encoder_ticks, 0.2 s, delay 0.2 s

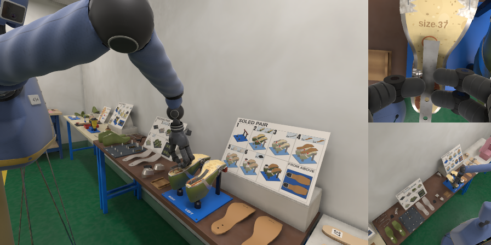R joints 109 43 -120 111 -63 0 -134, 758 -240 169, 15 6 -99, 34 -94 0, 8, tips 0 -17 158, 15 13 159, -15 13 159. Torso joints 742. Base. Camera 464 -1004 537, 36 91 -19, 93 -37 3
3285,2540,685,3312,1328,2047,521,8,0,-17,158,15,13,159,-15,13,159,742,0,0,2048

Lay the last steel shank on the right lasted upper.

3279,2535,685,3300,1332,2048,515,4,0,-15,157,15,11,159,-15,11,158,742,0,0,2048
